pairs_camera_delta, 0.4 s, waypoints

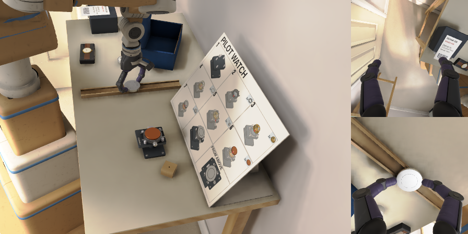R -152 -107 1238, -8 70 71, -58 55 -60, 51, tips 0 -34 134, 0 33 132. L -402 -658 1462, -8 70 71, 59 60 -53, 126, tips 0 75 146, 0 -74 147. Base. Camera 1693, 8 -70 -71

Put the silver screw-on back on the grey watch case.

R: position x=+0 y=-1 z=-1 rotation rx=+0.2 ry=+0.1 rz=+0.0 grip=-17 thumb thumb_x=+0 thumb_y=+8 thumb_z=-2 index index_x=+0 index_y=-15 index_z=-2 | L: position x=+0 y=+0 z=+0 rotation rx=+0.1 ry=+0.0 rz=+0.0 | base forward=+0 left=+0 turn_left=+0.0
